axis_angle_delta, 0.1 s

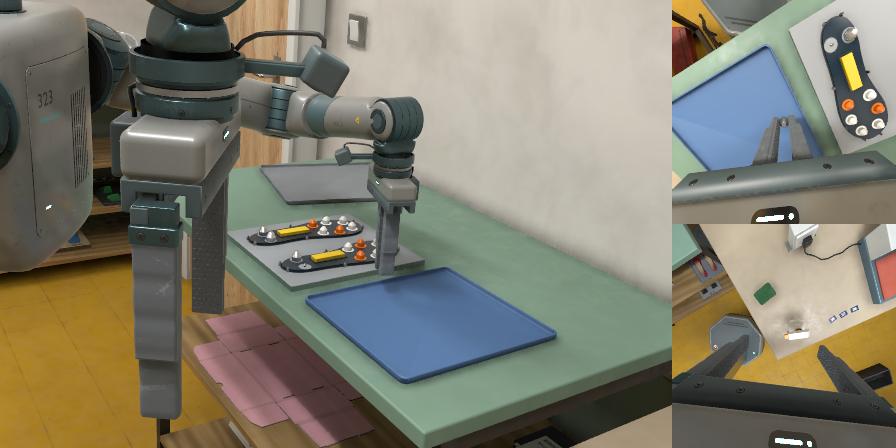R 394 -456 321, 0 0 -100, 0 -100 0, 128. L 562 299 62, 2 0 -100, -28 96 -1, 17. Base. Camera 503 -920 595, -2 93 -36, 100 5 7

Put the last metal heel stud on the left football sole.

right position: 0.0 0.0 0.0; rotation: -0.92 -0.38 0.00 0.1
left position: -5.6 2.6 0.0; rotation: -0.01 0.03 1.00 16.0; gripper: 0.0
base: 0.0 0.0 0.0
